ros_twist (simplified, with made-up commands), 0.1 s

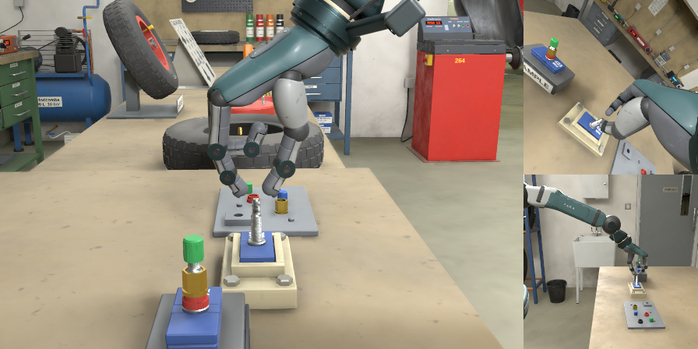R 621 -148 93, 1 0 -100, 96 -28 1, 4, tips 16 33 122, 16 60 123, 6 44 73. Camera 787 335 240, -32 -91 -26, -94 34 -1

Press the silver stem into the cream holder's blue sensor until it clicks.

twist: {linear: {x: 0.001, y: 0.000, z: -0.022}, angular: {x: 0.01, y: 0.04, z: 0.00}}
gripper: {position: 0.004}
thumb: {thumb_x: 0.000, thumb_y: 0.000, thumb_z: 0.000}
index: {index_x: 0.000, index_y: 0.000, index_z: 0.000}
middle: {middle_x: 0.000, middle_y: 0.000, middle_z: 0.000}
